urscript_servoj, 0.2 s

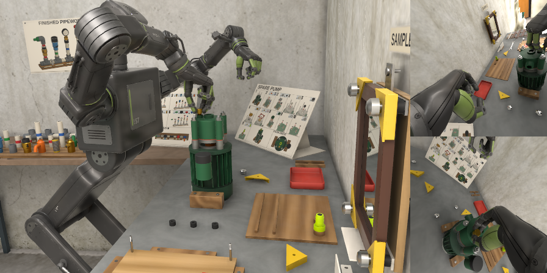R joints 130 34 -93 133 97 -59 58, 299 3 286, 0 0 -100, 67 74 0, 10, tips 16 32 124, 24 57 125, 6 58 126, -10 41 57, -21 41 52. L joints 117 86 -82 114 119 -75 4, 371 297 338, 0 -26 -97, -82 55 -15, 8, tips 18 -30 106, 18 -64 108, 6 -44 74, -10 -40 66, -22 -39 60. Torso joints 324. Base. Camera 723 -1034 487, -36 90 -25, 93 36 -5
servoj([2.2737, 0.5910, -1.6300, 2.3164, 1.6885, -1.0317, 1.0150]) # right
rq_move(228) # right
set_thumb([0.016, 0.032, 0.124]) # right
set_index([0.024, 0.057, 0.125]) # right
set_middle([0.006, 0.058, 0.126]) # right
set_ring([-0.010, 0.041, 0.057]) # right
set_little([-0.021, 0.041, 0.052]) # right
servoj([2.0491, 1.5046, -1.4326, 1.9942, 2.0703, -1.3119, 0.0693]) # left
rq_move(233) # left
set_thumb([0.018, -0.030, 0.106]) # left
set_index([0.018, -0.064, 0.108]) # left
set_middle([0.006, -0.044, 0.074]) # left
set_ring([-0.010, -0.040, 0.066]) # left
set_little([-0.022, -0.039, 0.060]) # left
set_torso([0.324])
set_base([0.000, 0.000, 0.0000])

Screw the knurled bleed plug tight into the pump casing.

servoj([2.4310, 0.4336, -1.6889, 2.3244, 1.6587, -1.1969, 1.5841]) # right
rq_move(255) # right
set_thumb([0.016, 0.050, 0.118]) # right
set_index([0.022, 0.048, 0.122]) # right
set_middle([0.005, 0.047, 0.121]) # right
set_ring([-0.010, 0.042, 0.056]) # right
set_little([-0.021, 0.041, 0.051]) # right
servoj([2.0482, 1.5062, -1.4335, 1.9960, 2.0696, -1.3100, 0.0685]) # left
rq_move(232) # left
set_thumb([0.018, -0.030, 0.107]) # left
set_little([-0.021, -0.039, 0.060]) # left
set_base([0.000, 0.000, -0.0001])
